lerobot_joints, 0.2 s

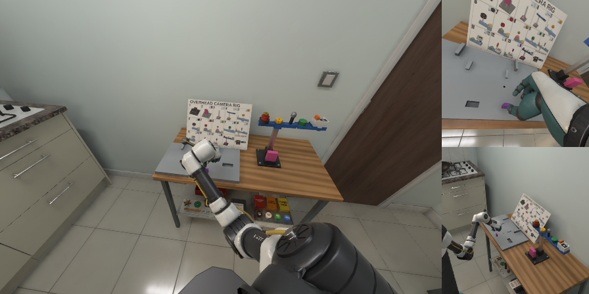R joints 25 12 99 -18 -94 63, 529 -381 95, 18 6 -98, 40 -92 1, 12, tips 15 28 124, 15 65 126, 6 44 74, -10 40 66, -21 39 60. Torso joints 295. Base. Head -41 36. Camera 94 -61 645, 56 -53 -63, -66 -75 5
{"j1.pos": 25.1, "j2.pos": 12.2, "j3.pos": 98.9, "j4.pos": -18.1, "j5.pos": -93.6, "j6.pos": 63.0, "grip.pos": 12, "thumb_x.pos": 15.0, "thumb_y.pos": 27.6, "thumb_z.pos": 124.4, "index_x.pos": 15.2, "index_y.pos": 65.3, "index_z.pos": 125.6, "middle_x.pos": 6.4, "middle_y.pos": 43.7, "middle_z.pos": 74.4, "ring_x.pos": -9.8, "ring_y.pos": 40.0, "ring_z.pos": 66.5, "little_x.pos": -20.8, "little_y.pos": 39.2, "little_z.pos": 59.6, "t1.pos": 295.5, "forward.pos": 0.0, "left.pos": 0.0, "turn_left.pos": 0.0, "pan.pos": -41.1, "tilt.pos": 36.0}

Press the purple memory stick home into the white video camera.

{"j1.pos": 26.1, "j2.pos": 12.2, "j3.pos": 98.0, "j4.pos": -16.6, "j5.pos": -93.7, "j6.pos": 54.0, "grip.pos": 12, "thumb_x.pos": 15.3, "thumb_y.pos": 27.1, "thumb_z.pos": 124.8, "index_x.pos": 15.2, "index_y.pos": 65.7, "index_z.pos": 125.7, "middle_x.pos": 5.6, "middle_y.pos": 43.6, "middle_z.pos": 74.3, "ring_x.pos": -9.9, "ring_y.pos": 40.1, "ring_z.pos": 66.8, "little_x.pos": -20.7, "little_y.pos": 39.2, "little_z.pos": 58.8, "t1.pos": 295.5, "forward.pos": 0.0, "left.pos": 0.0, "turn_left.pos": 0.0, "pan.pos": -41.0, "tilt.pos": 36.1}
